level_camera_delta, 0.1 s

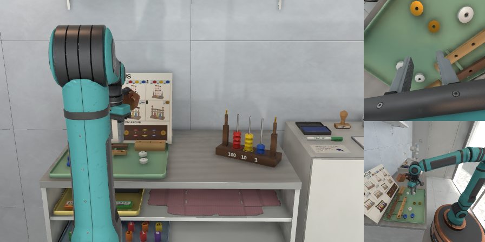R -233 491 1320, 0 100 0, -87 0 49, 39. Camera 599, 0 31 95, 100 0 0

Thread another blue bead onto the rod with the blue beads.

R433519496500500500500
